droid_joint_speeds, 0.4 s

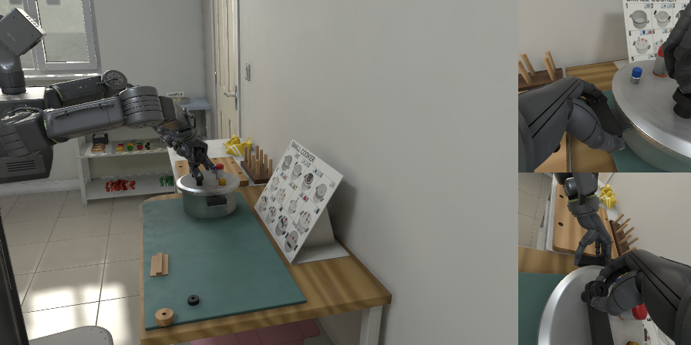R joints 106 27 -116 95 84 -38 31, 565 -17 165, -1 -1 -100, 73 68 -2, 19, tips 12 22 104, 21 53 105, 6 53 105, -8 33 51, -18 33 46. L joints 103 26 -142 83 64 7 99, 615 59 92, -10 -64 -77, -99 16 0, 60, tips 12 -3 104, 18 -76 106, 3 -76 105, -11 -76 102, -23 -77 91. Torso joints 707. Base. Camera 184 -1386 624, 40 86 -33, 91 -42 0

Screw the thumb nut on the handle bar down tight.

[0.00, -0.27, 0.04, 0.08, -0.45, -0.92, 1.71, 0.73, -0.009, -0.070, 0.025, 0.006, 0.034, 0.011, 0.002, 0.032, 0.014, 0.000, 0.000, 0.003, -0.001, 0.000, 0.003, 0.00, 0.00, 0.00, 0.00, 0.00, 0.00, 0.00, 0.44, 0.000, 0.000, 0.000, 0.000, 0.000, 0.000, 0.000, 0.000, 0.000, 0.000, 0.000, 0.000, 0.000, 0.000, 0.000, -0.001, 0.000, 0.000, 0.000]
